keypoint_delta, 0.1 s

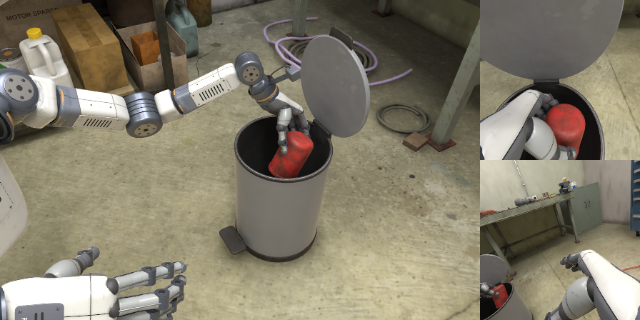R -127 417 259, 35 56 75, 94 -15 -32, 96, tips 15 -12 123, 21 106 124, 4 106 125, -13 107 122, -28 104 102. L 128 665 741, 16 82 -54, -66 -32 -68, 65, tips 15 -7 125, 21 -89 125, 4 -87 125, -13 -80 121, -28 -83 109. Camera 1038, 0 69 72, 100 0 0

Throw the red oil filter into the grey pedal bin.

R500500500499499500499499500 L500538496510505510490496490t504465494i499521498m500512499r500501500
